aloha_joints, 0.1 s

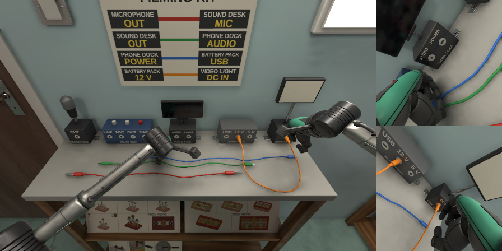R joints 36 60 -33 108 33 -74 29, 540 -355 81, 3 -28 -96, 100 0 3, 6, tips 17 31 107, 18 62 108, 7 43 74, -10 40 66, -21 39 60. L joints 40 20 -48 94 3 -83 36, 557 103 -2, 5 28 -96, -100 9 -2, 0, tips 17 -36 107, 19 -53 108, 6 -43 74, -10 -40 66, -22 -39 60. Torso joints 281. Base. Head 0 34. Camera 127 0 497, 78 0 -63, 0 -100 0
[0.707, 0.355, -0.846, 1.645, 0.061, -1.455, 0.625, 0.00, 0.017, -0.036, 0.107, 0.019, -0.053, 0.108, 0.006, -0.043, 0.074, -0.010, -0.040, 0.066, -0.022, -0.039, 0.060, 0.633, 1.041, -0.573, 1.879, 0.582, -1.287, 0.498, 0.07, 0.017, 0.031, 0.107, 0.018, 0.062, 0.108, 0.007, 0.043, 0.074, -0.010, 0.040, 0.066, -0.021, 0.039, 0.060, 0.281, 0.000, 0.000, 0.000, 0.001, 0.593]

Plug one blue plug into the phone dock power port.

[0.706, 0.355, -0.848, 1.645, 0.061, -1.455, 0.625, 0.00, 0.018, -0.044, 0.104, 0.020, -0.047, 0.105, 0.006, -0.043, 0.071, -0.010, -0.040, 0.063, -0.021, -0.039, 0.057, 0.634, 1.039, -0.574, 1.879, 0.581, -1.287, 0.498, 0.07, 0.017, 0.031, 0.107, 0.018, 0.062, 0.108, 0.006, 0.044, 0.073, -0.010, 0.040, 0.066, -0.021, 0.039, 0.059, 0.281, 0.000, 0.000, 0.000, 0.001, 0.591]
